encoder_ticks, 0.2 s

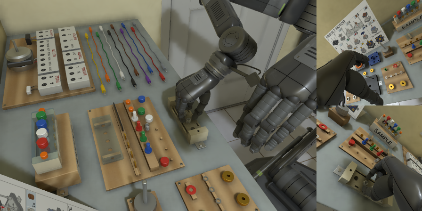R joints 120 54 -114 126 -127 73 -89, 498 -213 33, 6 -1 -100, 98 -18 6, 9, tips 15 29 124, 16 63 126, 6 43 70, -10 41 62, -22 40 56. L joints 115 17 -71 93 -111 103 -110, 531 12 240, 0 0 -100, -100 0 0, 96, tips 15 12 123, 21 -106 124, 4 -106 125, -13 -107 122, -28 -104 102. Torso joints 177. Camera 825 158 517, -39 -63 -67, -86 51 2
3412,2658,748,3487,603,2884,1037,9,15,29,124,16,63,126,6,43,70,-10,41,62,-22,40,56,3355,2239,1246,3104,786,3220,796,96,15,12,123,21,-106,124,4,-106,125,-13,-107,122,-28,-104,102,177

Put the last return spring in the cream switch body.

3412,2658,748,3487,603,2884,1037,10,15,29,124,15,65,125,6,42,72,-10,40,64,-22,40,58,3355,2239,1246,3104,786,3220,796,96,15,12,123,21,-106,124,4,-106,125,-13,-107,122,-28,-104,102,177
